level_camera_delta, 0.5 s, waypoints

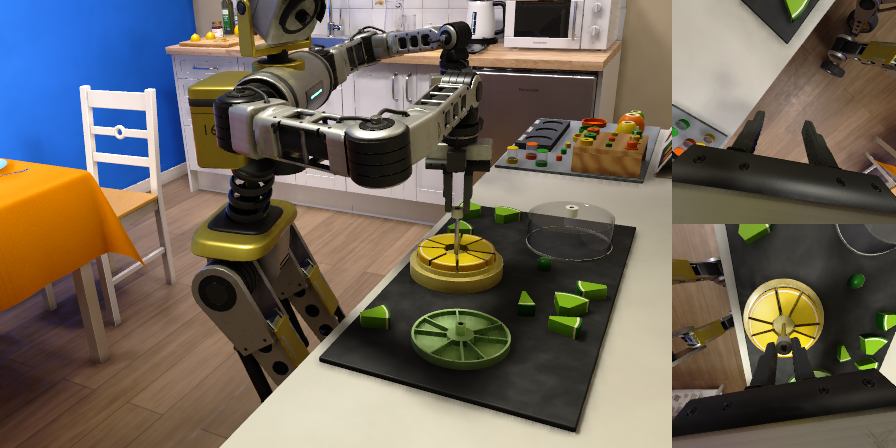R 199 444 1114, 0 100 0, 96 0 -28, 21. L 265 416 1580, 0 100 0, -100 0 4, 53. Base. Camera 1411, -2 39 92, 100 5 0

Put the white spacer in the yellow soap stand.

R500523500500500500479 L500500500500500500500 B500500500
